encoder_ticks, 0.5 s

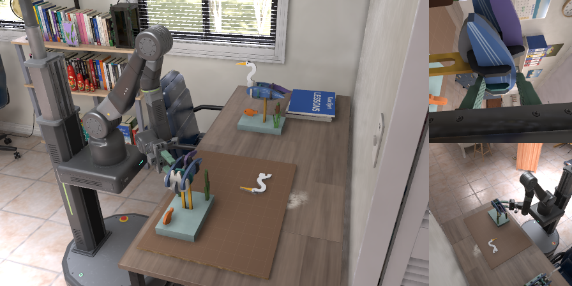R joints 1 46 128 38 -86 87, 453 -198 208, 77 -64 1, -2 0 100, 48. Torso joints 417. Base. Camera 946 -1159 952, -28 81 -52, 95 32 -3
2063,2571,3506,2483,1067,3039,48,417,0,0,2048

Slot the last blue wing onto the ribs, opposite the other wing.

2063,2574,3506,2483,1061,3043,63,418,0,0,2048
